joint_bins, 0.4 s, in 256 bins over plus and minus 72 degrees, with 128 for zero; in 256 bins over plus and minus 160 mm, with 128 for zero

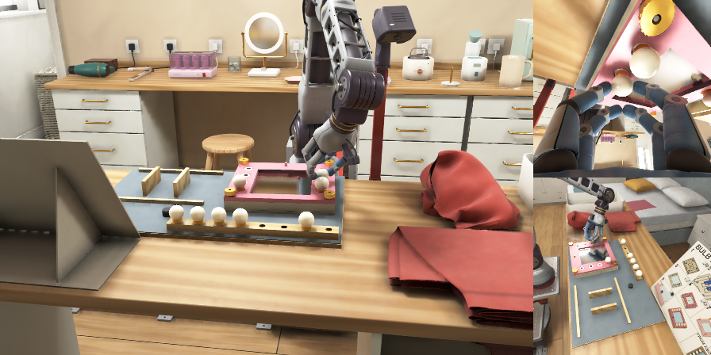R joints -14 12 111 -12 90 73, 654 33 890, -46 -33 -83, 57 -82 1, 28, tips 19 -21 147, 18 23 147, -18 8 143, -18 -8 143. Torso joints 180. Base. Camera 1786 86 1314, -92 -15 -37, -15 99 -2

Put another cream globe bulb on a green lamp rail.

131 127 124 126 133 125 81 128 122 128 128 134 128 128 139 130 128 117 130 128 128 128 128
